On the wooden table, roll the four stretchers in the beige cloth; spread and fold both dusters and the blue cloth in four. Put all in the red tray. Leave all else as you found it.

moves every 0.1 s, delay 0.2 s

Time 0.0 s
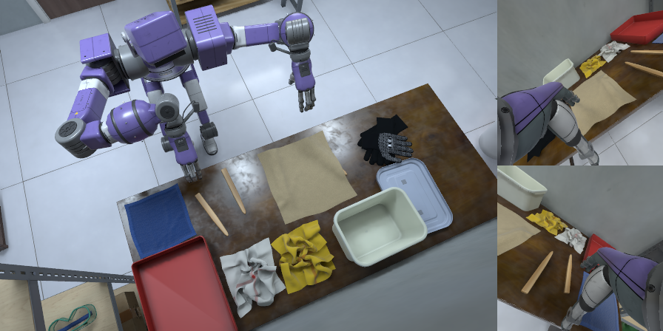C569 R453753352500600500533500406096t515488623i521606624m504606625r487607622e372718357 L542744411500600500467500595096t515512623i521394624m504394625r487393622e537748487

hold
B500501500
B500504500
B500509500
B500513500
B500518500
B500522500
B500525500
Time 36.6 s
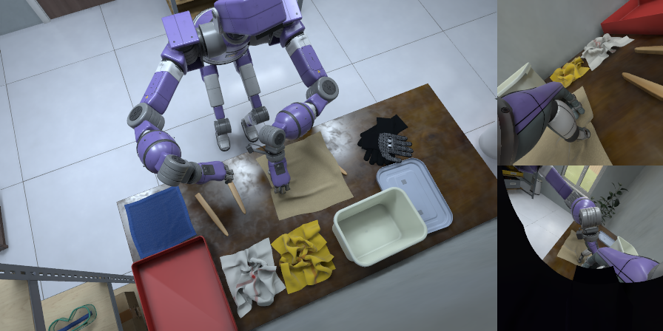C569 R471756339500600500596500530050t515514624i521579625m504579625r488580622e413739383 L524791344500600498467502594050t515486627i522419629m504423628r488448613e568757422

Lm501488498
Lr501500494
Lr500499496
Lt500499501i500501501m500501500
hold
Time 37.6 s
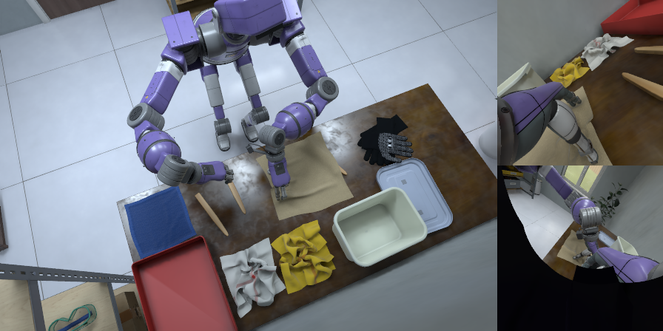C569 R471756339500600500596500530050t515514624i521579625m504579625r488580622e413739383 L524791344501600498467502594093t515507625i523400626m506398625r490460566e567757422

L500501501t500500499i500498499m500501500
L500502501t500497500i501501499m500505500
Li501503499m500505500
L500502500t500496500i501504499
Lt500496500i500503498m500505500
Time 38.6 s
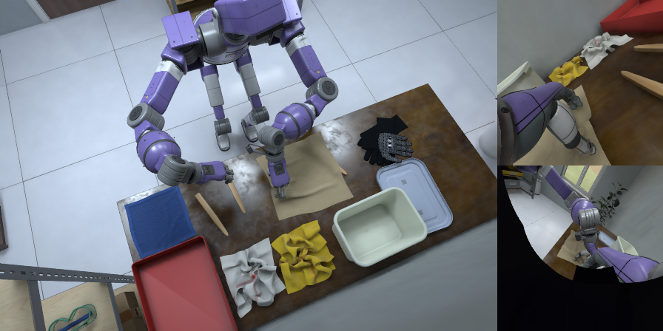C569 R471756339500600500596500530050t515514624i521579625m504579625r488580622e413739383 L524793344501600498467502594074t515498625i524411625m506408625r490460566e568758422

L500501500t500497500m500505500
Lt500497500
Lt500497500
Lt500497500
Li500502500m500502500
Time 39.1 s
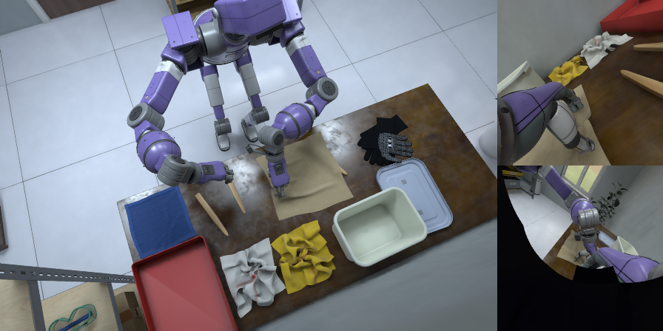C569 R471756339500600500596500530050t515514624i521579625m504579625r488580622e413739383 L524793344501600498467502594063t515493625i524416625m506416625r490460566e568758423

Lt500492500i500505500m500505499r500499498
Lt500501500i500500499m501500500r500500501
Lt500500499i500498500m500498500r500500501
hold
hold
L500501500
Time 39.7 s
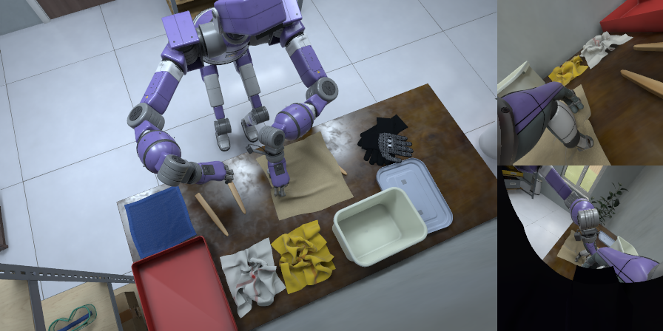C569 R471756339500600500596500530050t515514624i521579625m504579625r488580622e413739383 L524793344501600498467502594059t515491624i524416625m506416625r490460566e568758423

L500502500
L500504500t500500501
L500504500
L500504500
L500504500
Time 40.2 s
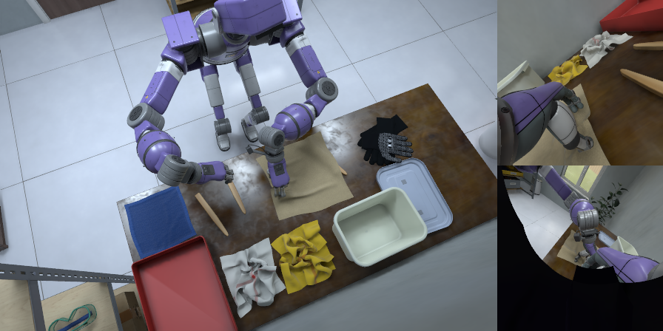C569 R471756339500600500596500530050t515514624i521579625m504579625r488580622e413739383 L524795344501600498467502594060t515491625i524416625m506416625r490460566e568759423

L500505500
L500504500
L500500500
hold
Lt500501499
hold
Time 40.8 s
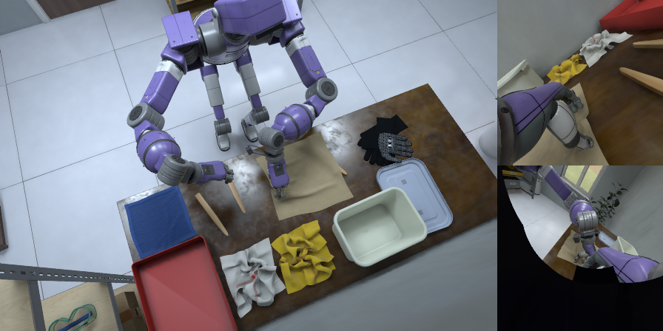C569 R471757339500600500596500530050t515514624i521579625m504579625r488580622e413739383 L524796344500600498467502594060t515490625i524416625m506416625r490460566e567760423

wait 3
L500502500t500500501
L500503500
L500505500
hold
Lt501499500
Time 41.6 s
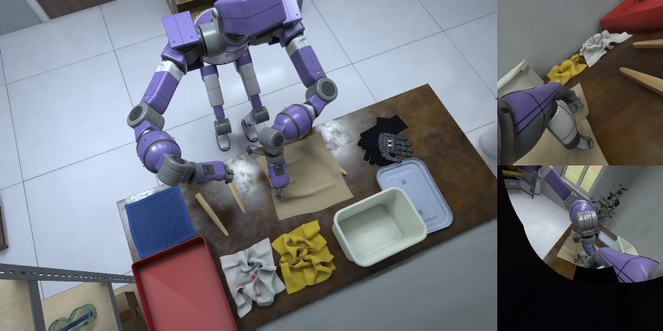C569 R471756339500600500596500530050t515514624i521579625m504579625r488580622e413739383 L524796344500600498467502594060t515491625i524416625m506416625r490460566e567760423

Lt501497500i500503500m500502500
Lt501495500
Lt501488499i500506500m500506499r500500497
L500504500t501481498i499508499m500509498
Lt502481498i499508499m500509499r500500497
Lt501485498i499508499m500508499r500500497
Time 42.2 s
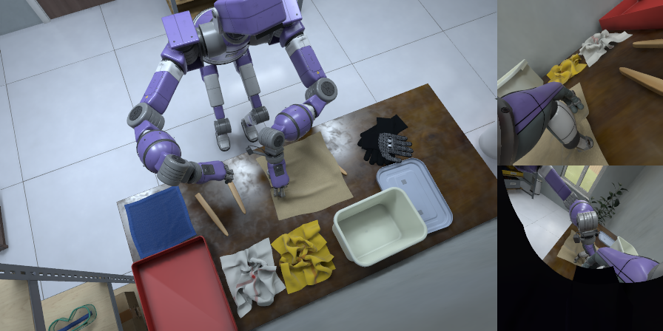C569 R471756339500600500596500530050t515514624i521579625m504579625r488580622e413739383 L524796344500600498467502594046t515483624i524422625m506422624r490460564e567760423

Lt501493499i500506500m500506500
L500504500t500500501m500503500r500500497
L500504501t500503501m500502501r500499497
hold
L500505501t500504501
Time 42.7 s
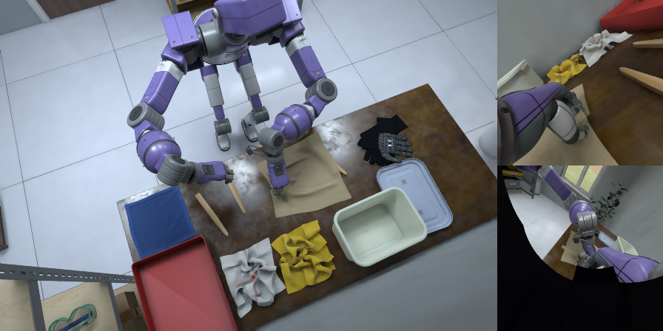C569 R471756339500600500596500530050t515514624i521579625m504579625r488580622e413739383 L524796344500600497467503594025t516470622i523430625m506430624r490460560e567760423

Lt499506501i501499500m500499500r500500502
Lt499509502i501497501m500496501r500501506
Lt499510502i501496501m500495501
Lt499511502i500495501r500500505
Lt500511502
Lt500511502i500497500m501498500
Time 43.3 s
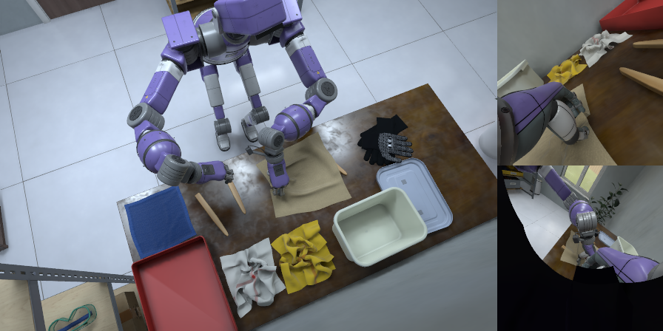C569 R471756339500600500596500530050t515514624i521579625m504579625r488580622e413739383 L524796344500600497467503594031t515473623i524428625m506427625r490460564e567760423

Lt500511502i500498500m500499500
Lt500504501i500501500m500501500
L500505501t501495499i500505499m500504499r500500499
Lt501487498i499508499m500507498r500500497
Lt502484496i499508498m500508497
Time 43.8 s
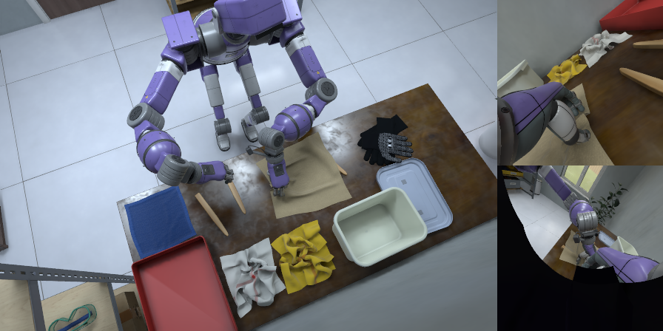C569 R471756339500600500596500530050t515514624i521579625m504579625r488580622e413739383 L524796344500600498467502594035t515477624i524427625m506427625r490459566e567760423

Lt501486497i499507499m500507499r500500497
Lt501491498i500506499m500505499r500500497
Lt500497500i500503500m500503500
L500504501t500502501r500499497
Lt499505502i500500501m500500501
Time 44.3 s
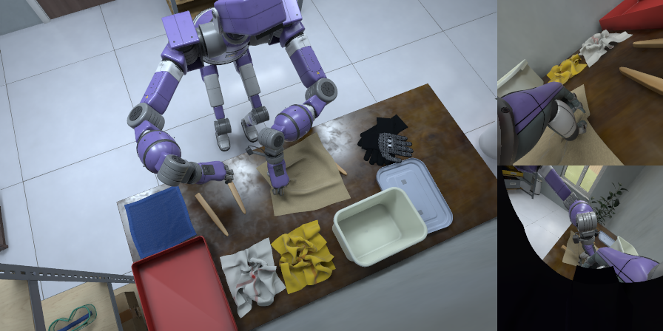C569 R471756339500600500596500530050t515514624i521579625m504579625r488580622e413739383 L524796344500600497467503594008t516460621i523436623m506436623r490459561e567760423

L500505501t499506502i500499501m500499501r500499497
Lt499505502m500499501
Lt499505502i501498501m500499501r500500501
hold
Lt499507502m500499501r500501504
Lt499508502i500499501m500500501r500501507
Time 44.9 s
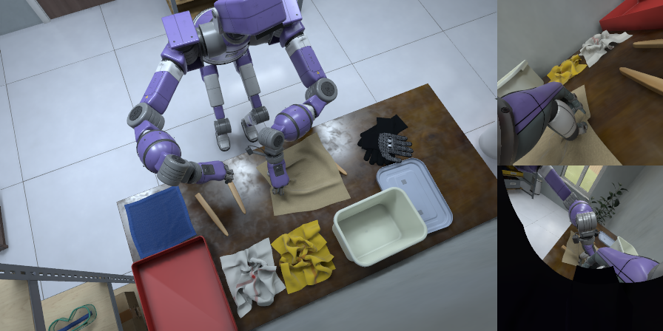C569 R471756339500600500596500530050t515514624i521579625m504579625r488580622e413739383 L524796344500600497467503594012t516463622i523437624m506435624r490458558e567760423

Lt499508502
Lt499509502
Lt500509502i501499501
Lt500510502i501498501
Lt500510502
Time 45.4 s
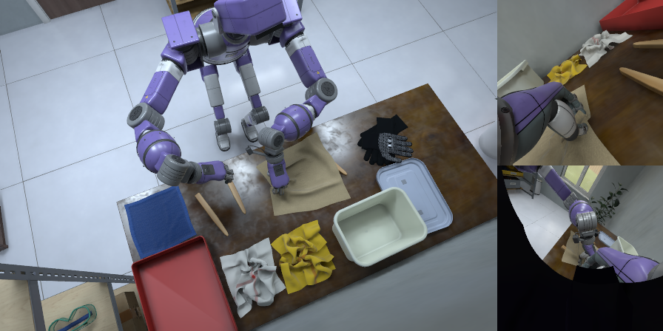C569 R471756339500600500596500530050t515514624i521579625m504579625r488580622e413739383 L524796344500600497467503594017t515468623i524437625m506436625r490459566e567760423

Lt500510502
Lt500510502
L500506501t500505501i500499500
L500505501t500497500i500502500m500503499
Lt501491498i499505499m500505498r500500497
L500504501t501488496i499507498m500507497
L500503501t501489497i499506498r500500497
Lm500503499r500500497
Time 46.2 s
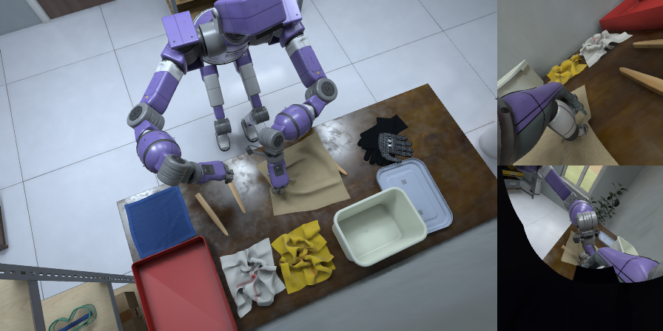C569 R471756339500600500596500530050t515514624i521579625m504579625r488580622e413739383 L524796344500600497467503594006t516462622i523441624m506440623r490459563e567760423

hold
L500503500i500504499m500502500r500500497
Lt501496499m500503500r500499497
Lt501495499
Li499504499r500499497
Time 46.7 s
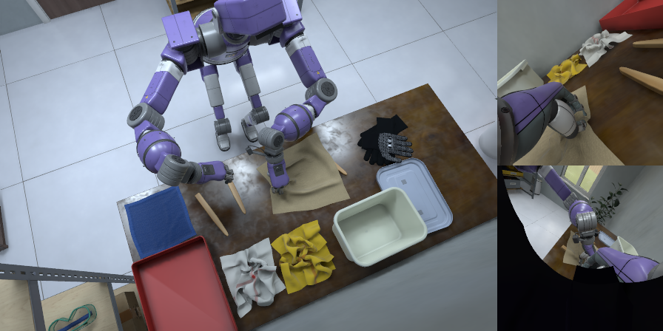C569 R471756339500600500596500530050t515514624i521579625m504579625r488580622e413739383 L524796344500600497467503594001t516459622i523442624m506443623r490459559e567760423

L500504501i499505499m500503499r500499498
Lt501494498
Lr500499499
L500503501i499505499m499503499
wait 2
L501501500t501493497i499505498m500503499
L501498500
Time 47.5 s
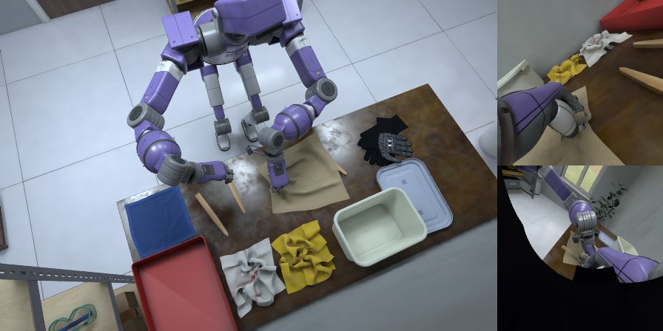C569 R471756339500600500596500530050t515514624i521579625m504579625r488580622e413739383 L524796344500600497467503594000t516459622i523443625m506444623r490457556e567760423

L502494500501500500500t501493498m500503499
L502490501501501501500
L502488501501501501500
L502488501502500500500i499506499
L502489500m500503499
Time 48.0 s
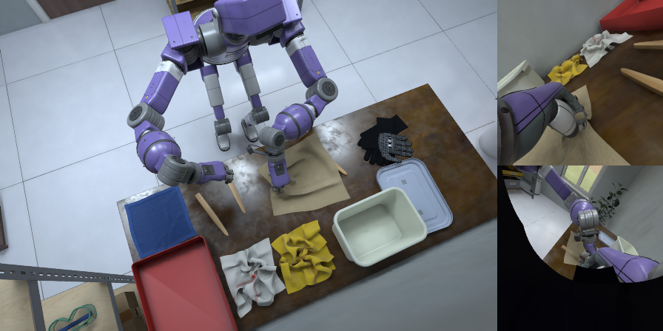C569 R471756339500600500596500530050t515514624i521579625m504579625r488580622e413739383 L524793344500600498468501595000t516458622i523443624m506445623r490457556e568759423

L501490500501500500500
L501491500t501492497i499506498m500503499
L501493500m500503499
hold
hold
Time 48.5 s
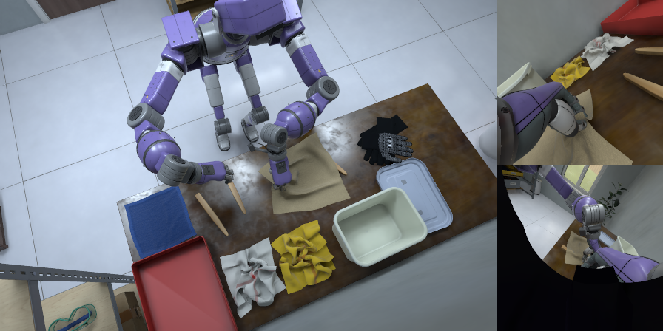C569 R471756339500600500596500530050t515514624i521579625m504579625r488580622e413739383 L525788345500600500468500595000t516458622i523444625m506446623r490457556e568756422

hold
Li499506498
R501502500 L502498501m500503499
R504504501 L505493502
R508507502500501500500 L508487502
R511510503 L512484503
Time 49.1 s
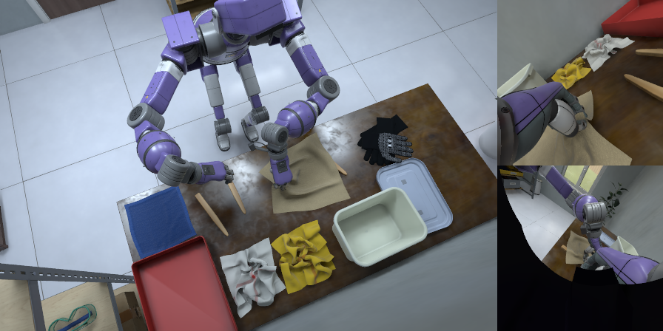C569 R472757339500600500596500530050t515514624i521579625m504579625r488580622e414740383 L526786345500600500467500595000t516458622i523444625m506446624r490457556e569755422

R512512503500501500500 L514482503
R513512504500502500500 L516482503
R513511504 L516485504501500500500e512491506
R513512504 L517488504e512491506
R514511503500501499500 L518490504
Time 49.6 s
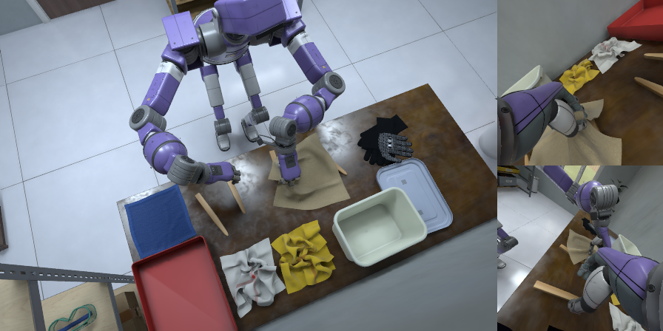C569 R479763341499600500596501527050t515514624i521579625m504579625r488580622e414743383 L534777347500600501468499595000t516458622i523444625m506446624r490457556e574751424

R514511504 L518491504
R514510504500501500500 L519493504
R514511504500501500500 L520494504
R514511504 L521494504
R514510505500501500500 L520495504
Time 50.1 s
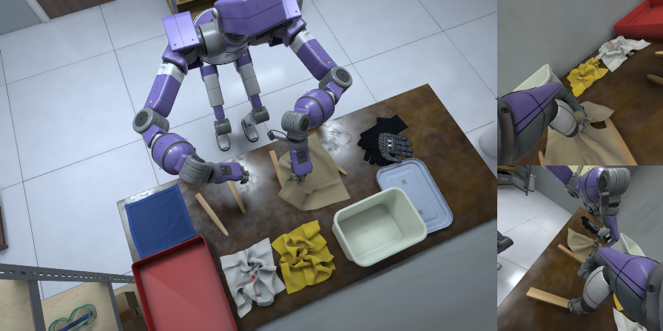C569 R485769343500600500597500525050t515514624i521579625m504579625r488580622e416747383 L543773349500600501467499595000t516458622i523444625m506446624r490457556e580749428

R514509505 L521495504
R514510505500501500500 L523496504
R515510505500501500500 L523497504
R516510505 L524498504
R514508504500501500500 L521498503e511496511
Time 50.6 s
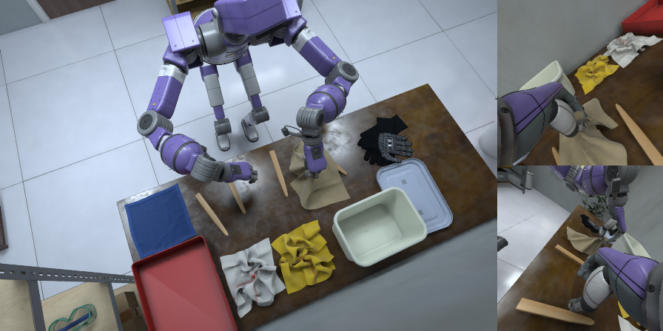C569 R493774345500600500597500524050t515514624i521579625m504579625r488580622e419750382 L555771351500600501468499595000t516458622i523444625m506446624r490457556e586749433

R510506503 L516499502
R506503502 L510499502
L505500501
hold
L500500500
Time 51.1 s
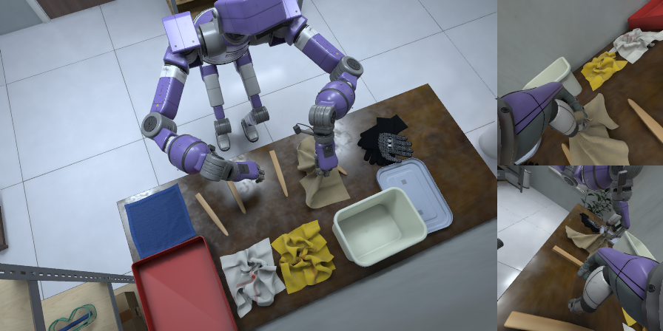C569 R498776347500600500597500523050t515514624i521579625m504579625r488580622e422751382 L562770352500600501468499595000t516458622i523444625m506446624r490457556e589748437

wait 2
Ri500501500
Rt500495501i501506502m500503501r500496499
Rt500486501i501514502m500511501r500479490
Rt500479500i502521500m501520501r501465472
Rt500479497i502519497m502522499r502468455
Rt500487497m502516499r502483457
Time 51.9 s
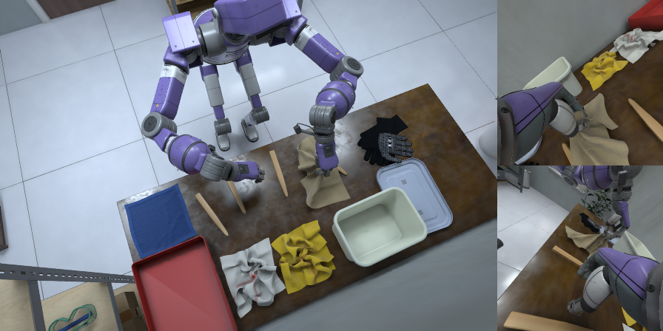C569 R497776347500600500597500523068t515505626i522590627m504587626r488565615e421751382 L562770352500600501467499595000t516458622i523444625m506446624r490457556e589748437

hold
hold
Rt500499500r500500497
hold
R502500501t500501501i501502500m500498500
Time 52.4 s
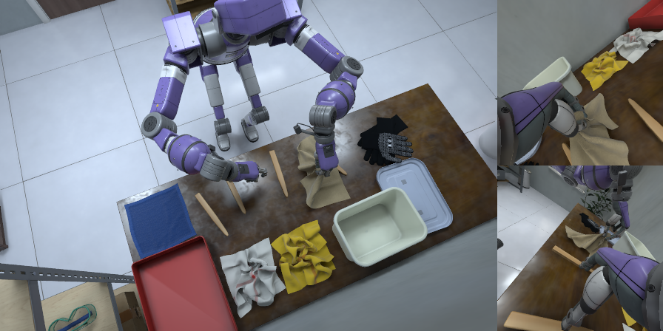C569 R497776347500600500597500523096t515488623i523602626m506606626r490540567e421751382 L562770352500600501467499595000t516458622i523444625m506446624r490457556e589748437

R507501503
R514501506t500503501i500499500m500497500e506498498
R520502508500499499500t500506502m500499500
R524502509t500515503i500495502m500495501r500500499
R525503510t500504500i500497500m500496500r500500501
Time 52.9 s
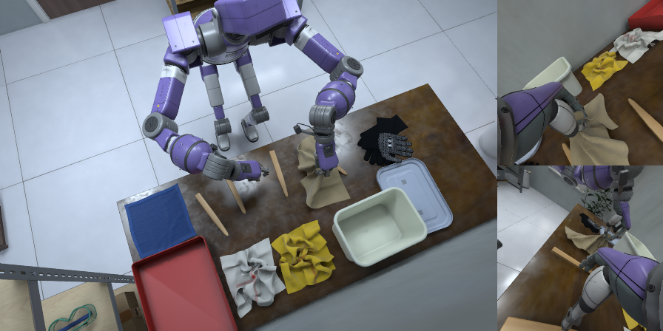C569 R503777349500600500597500523096t515491624i524602625m506604626r490540566e424751382 L562770352500600501467499595000t516458622i523444625m506446624r490457556e589748437

R524504510500499500500t500502499i500496499r500500501
R523505509t500499498i500498499m500497499
R522506508500499499500t500503500i500497500m500496500
R520506508500499499500t500504500i500495500m500495500
R517507507t500506500i500495500m500495500
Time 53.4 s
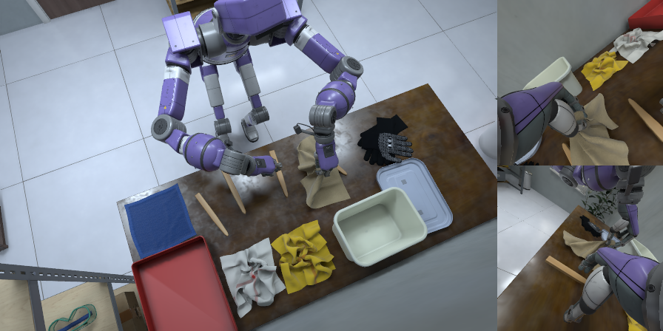C569 R514779353501600500597499525084t515498624i524597625m506598625r490540567e432753381 L562770352500600501467499595000t516458622i523444625m506446624r490457556e589748437

R516508506500499500500i500496500m500495500
R515509506t500505500i500495500m500495500
R513509506500499499500t500504500i500495500m500495500
R511509504500499499500t500505500i500495500m500495500
R509509503t500505500i500495500m500495500e505501500
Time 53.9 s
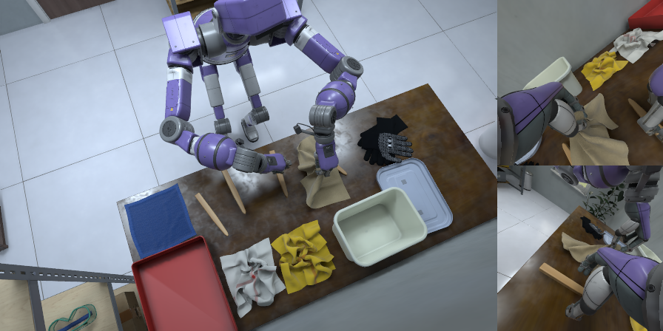C569 R523783357501600500596499526069t515506624i523589625m506590625r490540567e438755381 L562770352500600501467499595000t516458622i523444625m506446624r490457556e589748437

R508511503t500505500i500495500m500495500
R507512502t500504500i500495500m500495500
R506515502t500504500i500495500m500495500
R505517502t500504500i500495500m500495500
R504518502t500504500i500495500m500495500
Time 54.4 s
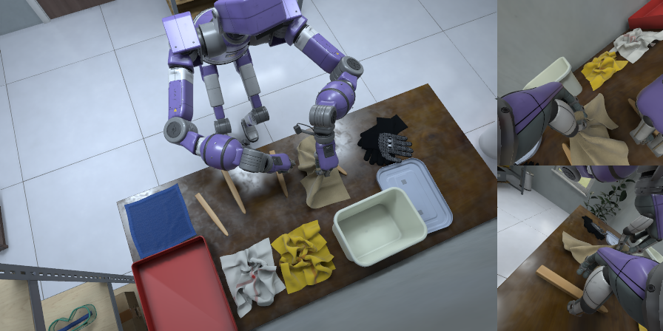C569 R527788358502600500596498527054t515513624i523581625m506583625r490540567e440757381 L562770352500600501467499595000t516458622i523444625m506446624r490457556e589748437

R503514501t500504500m500495500
R501510500t500509499i500495500m500495499r500500498
Rt501523495i499489498m500489497r500500497
Rt500503500i500498500m500497500r500500499
R500500500t499493501i501504500m500503501r500500501
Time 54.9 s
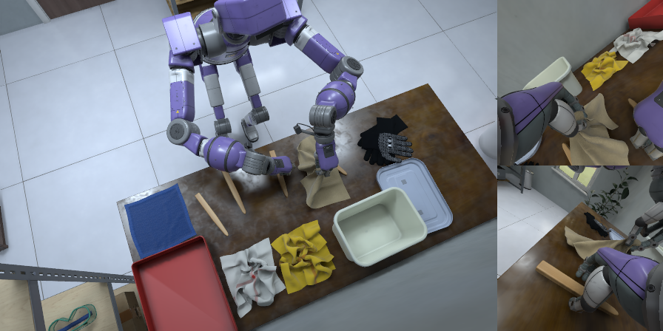C569 R529796359502600500596498527037t515521624i523573625m506574625r490540566e441760382 L562770352500600501467499595000t516458622i523444625m506446624r490457556e589748437

Rt499487502i501507501
hold
Rt500503500i500497500m500496500
Rt500506500i500495500
Ri500495500m500495500
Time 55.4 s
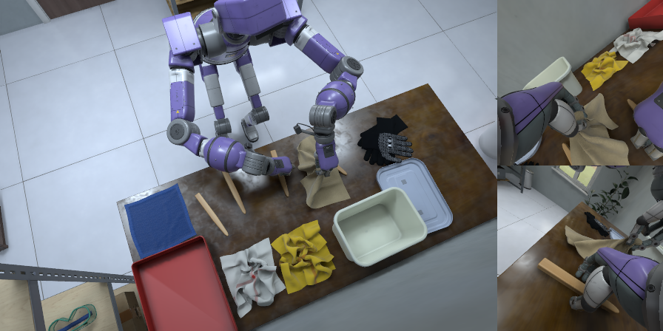C569 R529796359502600500596498527041t515519624i524575625m506575625r490540566e441760382 L562770352500600501467499595000t516458622i523444625m506446624r490457556e589748437

Rt500504500i500495500m500495500
Rt500503500i500495500m500495500
Rt500503500i500495500m500495500
Rt500503500i500495500m500495500
Rt500503500i500495500m500495500
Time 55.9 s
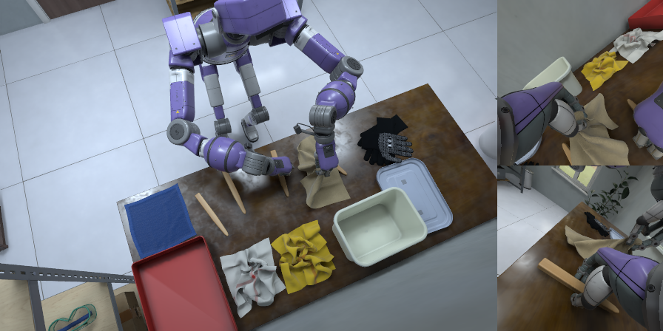C569 R529796359502600500596498527025t515526624i524567625m506567625r490540566e441760382 L562770352500600501467499595000t516458622i523444625m506446624r490457556e589748437

Rt500503500i500495500m500495500
Rt500499500i500497500m500499500
Rt501505499i499498499m500498499
Rt501511497i499496498m500496498r500500497
Rt501516496i499495498m500494497
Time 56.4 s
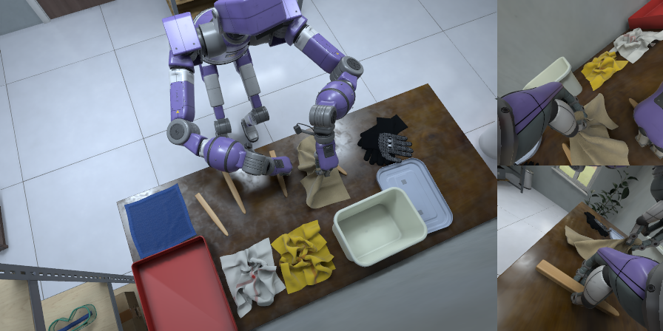C569 R529796359502600500596498527020t515527624i524562626m506562626r490540566e441760382 L562770352500600501467499595000t516458622i523444625m506446624r490457556e589748437

Rt501514496i499494498r500500497
Rt501514496i499493498m500493497r500500497
hold
Rr500500497
R500498500
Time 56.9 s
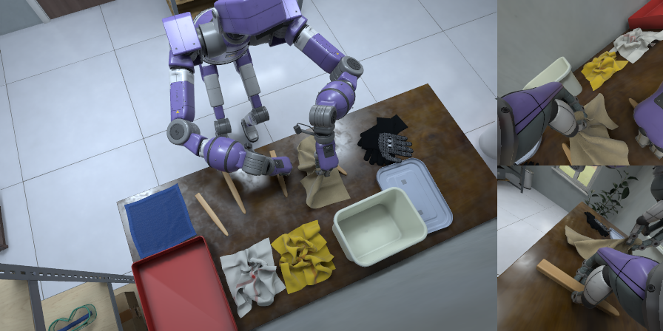C569 R529796359502600500596498527017t515529624i524562625m507562625r490540561e441760382 L562770352500600501467499595000t516458622i523444625m506446624r490457556e589748437

R499493500r500501497
R497488499
R493483497
R489481496500499500500r500501498
R485486495500498500500 L499500500
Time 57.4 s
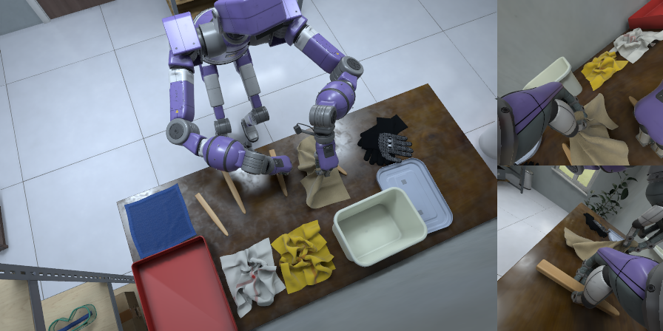C569 R527792358502600500596498527017t515529624i524562625m507562625r490541557e440759382 L562770352500600501467499595000t516458622i523444625m506446624r490457556e589748437

R480493494500498500500 L497501499
R471498490500497500500 L494501498
R462499487501496500500e476497501 L490502498
R454500484501495500500e472496502 L485503497
R450500482500495500500e471497504 L482504496
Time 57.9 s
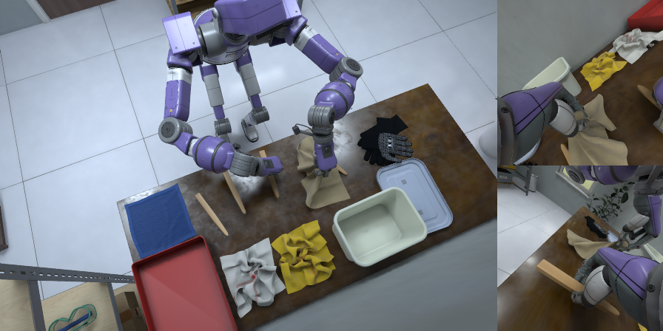C569 R512788353502600501595498532017t515529624i524562625m507562625r490542556e432757382 L559771351500600501467499595000t516458622i523444625m506446624r490457556e588748436

R445501481500496501500e471497505 L480504495
R446500481500496501500e474496506 L479504495
R448500482500496500500e478496505 L478505496
R453500484500495500500e483495504 L478506496
R462501487500495501500 L480507496
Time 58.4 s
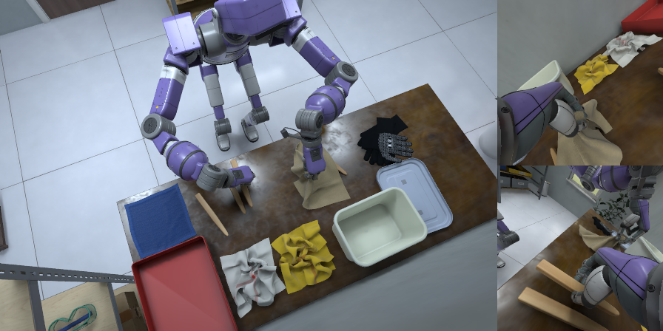C569 R487787345502600501592498539017t515529624i524562625m507562625r490542556e417755384 L549773349500600501468499595000t516458622i523444625m506446624r490457556e583749431

R470500490500496501500 L481507496
R479502493 L483506496
R484504494 L485506496
R489507496 L485507497
R490510496 L486509497
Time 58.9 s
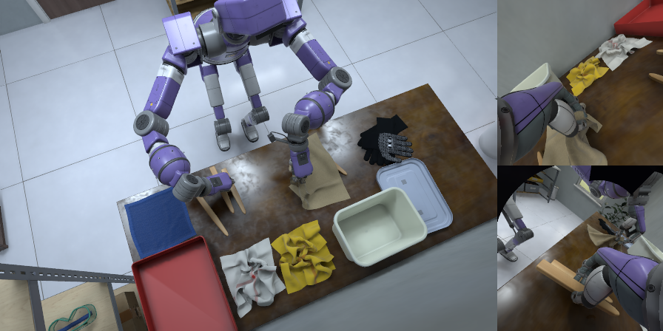C569 R472789339502600501590498544017t515529624i524562625m507562625r490542556e413754385 L539777347500600501467499595000t516458622i523444625m506446624r490457556e577751427

R492513497 L486510497
R494514498 L487510497
R497511499 L490507498
R499508499 L494505499
R500504500
